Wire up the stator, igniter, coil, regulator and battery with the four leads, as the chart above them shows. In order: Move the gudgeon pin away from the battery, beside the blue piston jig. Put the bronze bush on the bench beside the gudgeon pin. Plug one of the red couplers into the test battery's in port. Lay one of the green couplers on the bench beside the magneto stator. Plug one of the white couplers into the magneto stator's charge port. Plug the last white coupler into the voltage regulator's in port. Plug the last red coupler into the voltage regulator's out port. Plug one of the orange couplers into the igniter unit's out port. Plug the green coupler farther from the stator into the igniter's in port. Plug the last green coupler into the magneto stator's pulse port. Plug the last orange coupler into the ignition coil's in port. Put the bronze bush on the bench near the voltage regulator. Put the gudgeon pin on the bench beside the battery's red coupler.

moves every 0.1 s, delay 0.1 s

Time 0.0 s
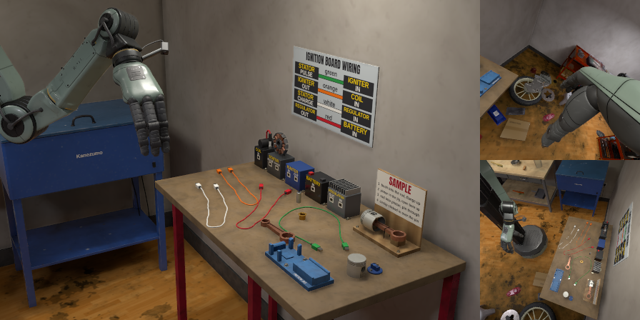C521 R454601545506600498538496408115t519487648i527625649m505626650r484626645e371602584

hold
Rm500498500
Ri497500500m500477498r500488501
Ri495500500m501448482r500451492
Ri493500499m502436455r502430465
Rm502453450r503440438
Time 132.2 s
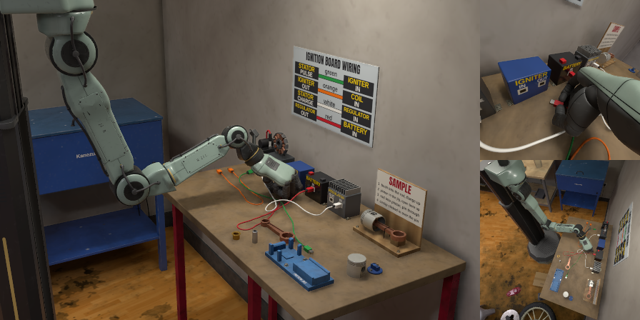C521 R538689667519593530588498453000t522542628i525569631m508553578r487550570e423663627

R500494500t503522488i504479487m500501497r500501497
R500487498501502499500
R500479494502506496500
R504476483502510494500i504478486r500501499
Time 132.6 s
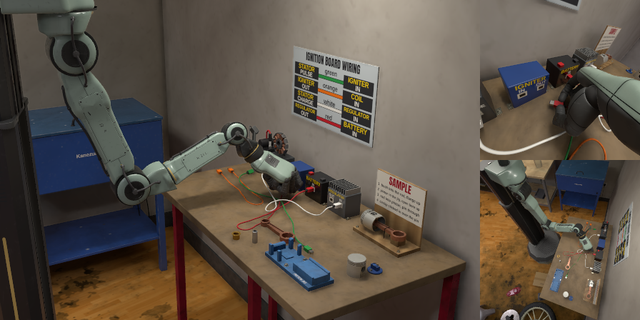C521 R538684666523592531586496449000t521542628i525569631m508554576r487551568e423663627

R512478469502514493500
R520484459503516494500
R524491455502517496500
R524498453501517498500
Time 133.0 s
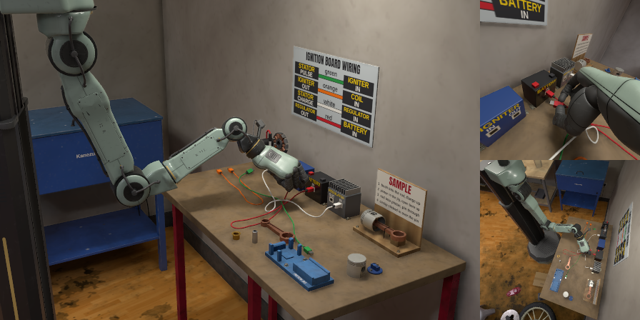C521 R546676649537589527572492431000t521542629i525569632m508554576r487551567e425662625

R522502452500517501500
R520505459500517505500
R519508471499517507500
R517509486499516508500
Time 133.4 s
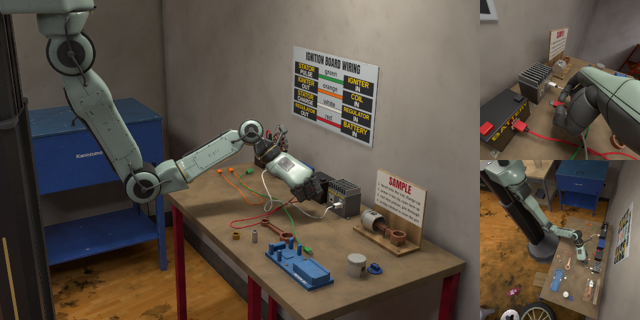C521 R555679631538591518552496415000t521542629i525569632m508554576r487551567e436658625

R514508500499512507500
R510505505499507505500
R504502503
hold
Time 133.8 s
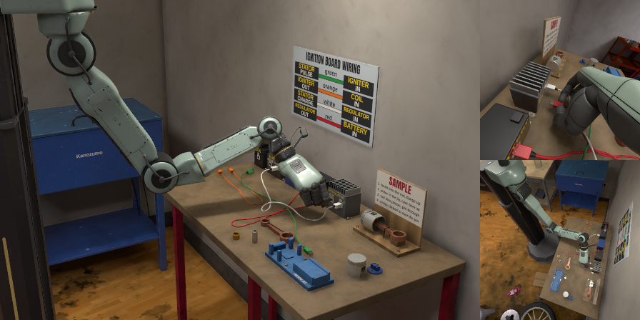C521 R559681631532594513541498409000t521542629i525569632m508554576r487551567e445654628

hold
hold
R504499504498504498500
R508499506496507496500
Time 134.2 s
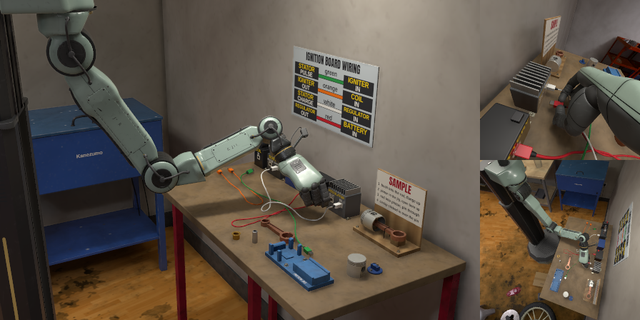C521 R560681631534593511539497408000t521542629i525569632m508554576r487551567e445653629

R509499506497505497500
R507500504
R506500503
R504500503
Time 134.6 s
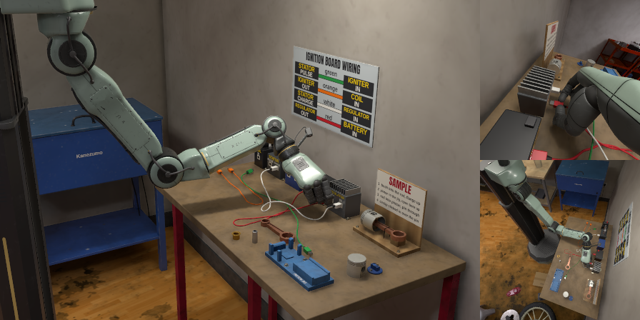C521 R564681633537593507535494406000t521542629i525569632m508554576r487551567e448651631

R504500503
R503500502
R502499501
hold
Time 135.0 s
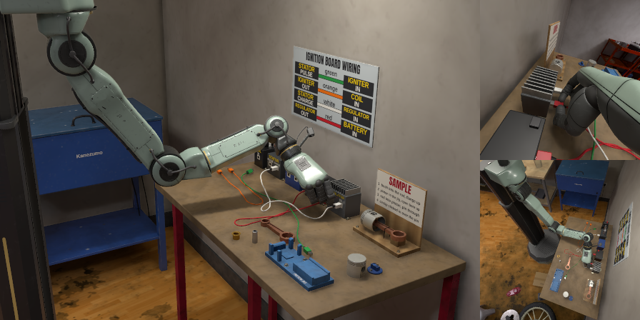C521 R564681634537593507535494406000t521542629i525569632m508554576r487551567e449650631

hold
R503500502499500499500
R504501503498500499500
R505500504
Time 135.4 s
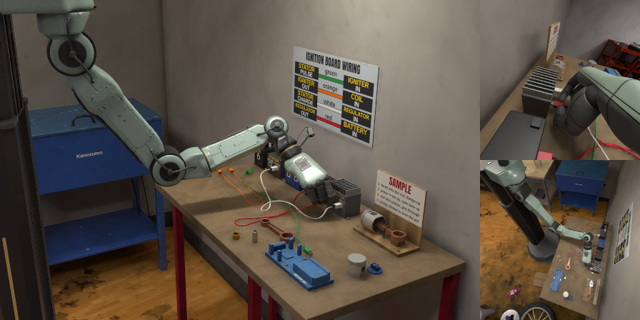C521 R565681634537593506534492406000t521542628i525569632m508554576r487551567e449650632

R505500503
R505500504
R504501504
hold
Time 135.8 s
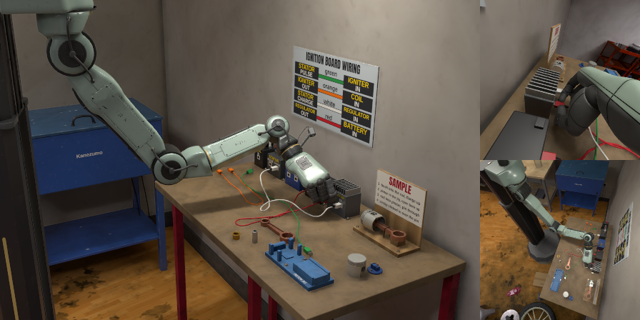C521 R566681635538593505534491406000t519543628i524569632m508554576r487551567e450649632

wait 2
R502500502t503512495i502488493
R501499501t500499500i500499500
Ri500501500
R499501500
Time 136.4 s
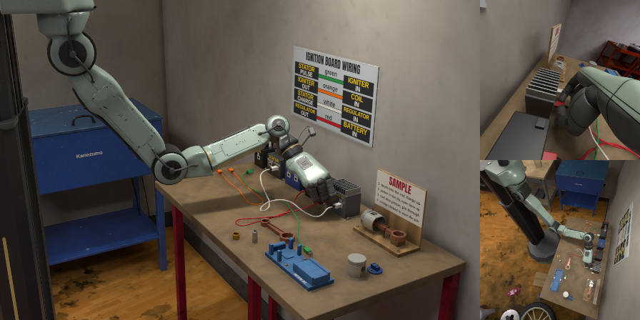C521 R566681635538593506534492407001t519542628i524570632m508554576r487551567e450649632

R491505495498500499500t500499500i500501500
R483509490496500498500t500498500i500501500
R486508492t500495500i500504500
R494502496499500499500t503502500i500497498m500499514r500497513
